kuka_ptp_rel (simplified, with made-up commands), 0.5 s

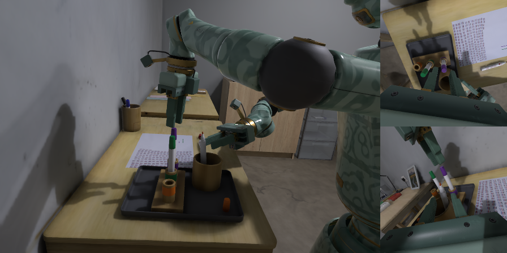R joints 75 19 -86 110 -1 -47 -81, 548 129 107, 63 76 -14, 73 -65 -23, 36. L joints 115 33 -84 79 132 -120 78, 632 194 181, 8 -1 -100, -18 -98 0, 28. Torso joints 167. Base. Camera 454 729 358, 23 -92 -32, -96 -27 6

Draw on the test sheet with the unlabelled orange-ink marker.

R: PTP_REL {A1 0.41, A2 -3.04, A3 0.01, A4 -5.09, A5 -0.98, A6 2.35, A7 -0.02}
L: PTP_REL {A1 5.39, A2 -1.57, A3 -0.99, A4 -3.62, A5 6.31, A6 -4.44, A7 1.17}
